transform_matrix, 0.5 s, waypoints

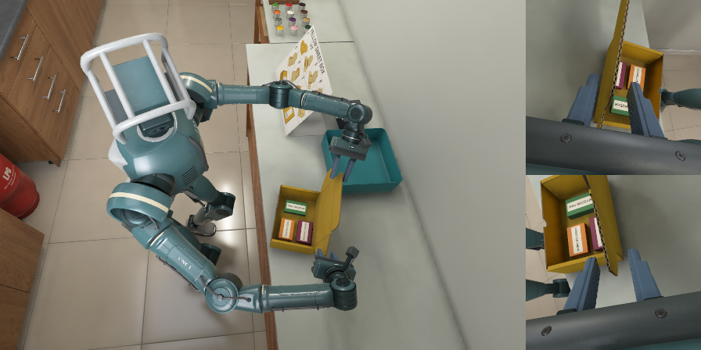R 594 -182 182, -11 66 -74, 99 2 -13, 33. L 593 59 262, -7 -71 -70, -99 -2 12, 33. Base. Camera 398 -492 1142, -5 49 -87, 98 20 6
right matrix: 0.070 0.992 -0.106 0.594 0.747 0.018 0.665 -0.182 0.661 -0.126 -0.739 0.182; gripper: 0.033
left matrix: 0.096 -0.993 -0.069 0.593 -0.706 -0.019 -0.707 0.059 0.701 0.116 -0.703 0.262; gripper: 0.033
base: 0.000 0.000 0.000

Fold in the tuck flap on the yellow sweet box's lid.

right matrix: 0.070 0.992 -0.105 0.594 0.746 0.018 0.666 -0.182 0.662 -0.125 -0.739 0.182; gripper: 0.000
left matrix: 0.096 -0.993 -0.068 0.593 -0.706 -0.020 -0.708 0.059 0.702 0.116 -0.703 0.262; gripper: 0.000
